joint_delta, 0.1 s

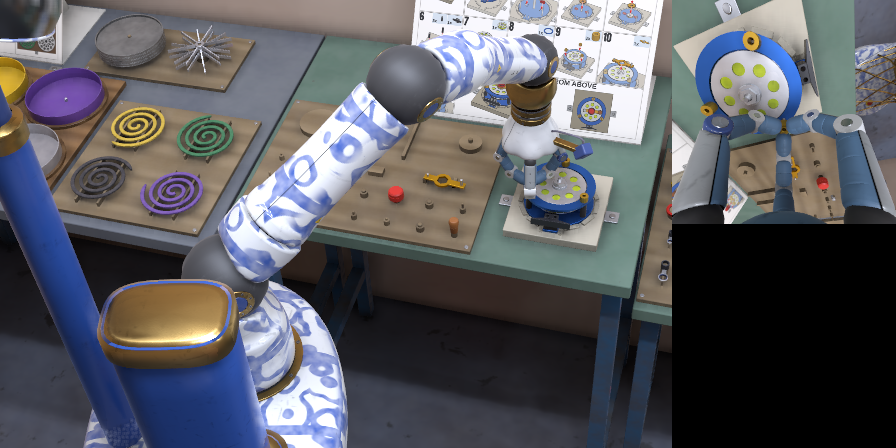R joints 67 48 28 82 -25 56 -149, 416 -414 61, 0 -1 -100, -44 90 -1, 8, tips 0 -12 132, 11 6 132, -11 6 132. Torso joints 512. Base. Camera -878 -301 1317, 69 11 -71, 5 -99 -10

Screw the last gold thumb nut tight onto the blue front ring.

R499504498501498495501492t500504498i494496495m506497496 B500500500
